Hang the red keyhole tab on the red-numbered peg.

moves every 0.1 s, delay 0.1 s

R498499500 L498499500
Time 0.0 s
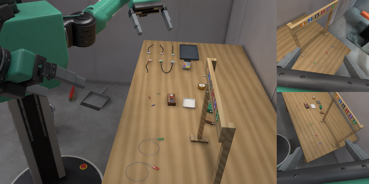C534 R460574364558564550582457461110e357598334 L515578465533566432411498454110e482572589

L499502498498502501500
L500506493495504503500
L502511488491506506500
R499499501 L503515484489508507500
L504519482488510508500
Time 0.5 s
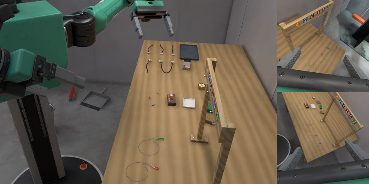C534 R460574364558564550582458461110e357598334 L517583460522560423408486463110e484578589

L504523481487510509500
L505528481487509510500
L506532480487508510500
L507537479488506509500
L508542480489504509500
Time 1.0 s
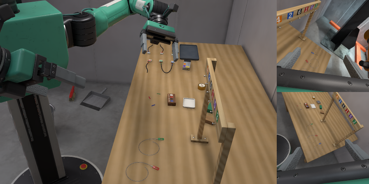C534 R460574364558564550582458461110e357598334 L520598450501544410408465482110e489586588

L507545483491502508500
L506547485494499507495e517515489
L505549487497496505500e517510488
L504550488500494504492e518503489
L503544491502493503500
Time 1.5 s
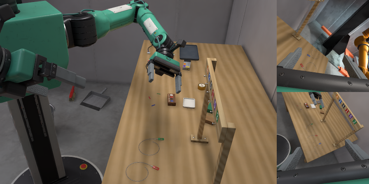C534 R460574364558564550582458461110e357598334 L525626440498532405414452486097e499595581

L501535495503493502500
L501528497504494500500
L500525497504494500489
L500521497504494500500
L499517497503495500500
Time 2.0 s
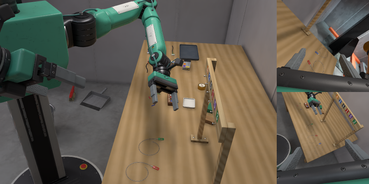C534 R460574364558564550582458461110e357598334 L526641438507537407417451474086e507588576

L498515498503496500500
L499513499503496499500
L499513499503495499500
L498513498503495499500e513499485
L498514498503495499491e511505489
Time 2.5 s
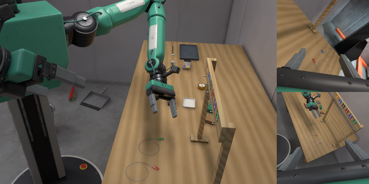C534 R460574364558564550582458461110e357598334 L525650436516542411419454464086e517577565

L497519497505493499500e515508483
L495529495508489498492e521518475
L493535492511487497500
L491534491512486496494
L489529490512486496500
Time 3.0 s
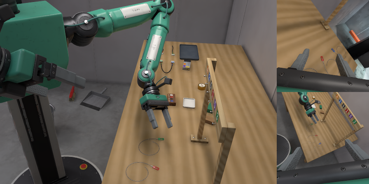C534 R460574364558564550582458461110e357598334 L524664433532552421425462445063e525584556

L487526489512487495500
L486523487512487494500
L484520485512487494500
L482516482512488494500
L480513479512488493497e503553436
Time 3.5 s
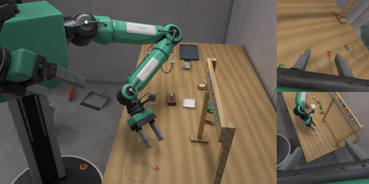C534 R460574364558564550582458461110e357598334 L515678425555564446441485421063e534616529

L480508479510490493500
L482503480508493494500
L487501487505496496500
L494499494
L498499500500499499500
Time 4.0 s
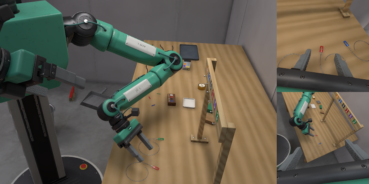C534 R460574364558564550582458461110e357598334 L508681417566565461449500414060e533632507

hold
L499499500
hold
hold
hold
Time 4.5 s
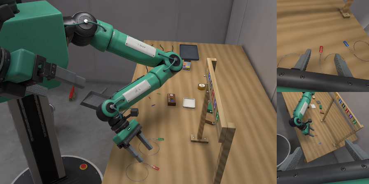C534 R460574364558564550582458461110e357598334 L508681417566564462450500414060e533632507

L499498501
hold
hold
L500500500500500500462
L506505497
L512510494
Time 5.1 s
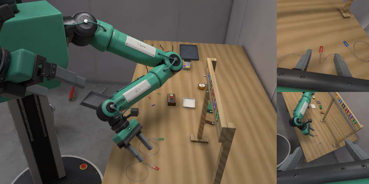C534 R460574364558564550582458461110e357598334 L509681416566564462450500414035e533632507

L515514493
L513515494
L509515496
L505513497
L502510499
